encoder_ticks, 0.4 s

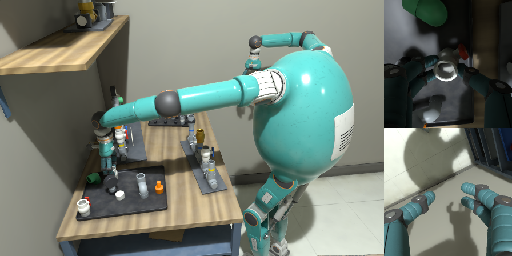R joints 79 76 -63 118 95 -89 31, 397 -248 204, 0 0 -100, 87 50 1, 38, tips 0 -28 145, 12 27 147, -12 27 146. L joints 60 81 -78 47 -69 69 -70, 421 666 56, 0 0 -100, 70 -72 1, 23, tips 0 19 144, 12 -21 146, -12 -20 146. Torso joints 482. Base. Camera -472 1001 745, 65 -58 -49, -67 -74 -3
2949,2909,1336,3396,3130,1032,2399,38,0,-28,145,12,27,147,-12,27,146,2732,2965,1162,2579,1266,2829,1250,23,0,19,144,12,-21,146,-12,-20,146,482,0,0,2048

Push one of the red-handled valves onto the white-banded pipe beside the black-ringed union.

2949,2909,1336,3396,3130,1032,2399,37,0,-27,145,12,27,147,-12,27,146,2737,2974,1163,2588,1264,2834,1254,8,0,-9,129,12,4,135,-12,6,135,482,0,0,2048
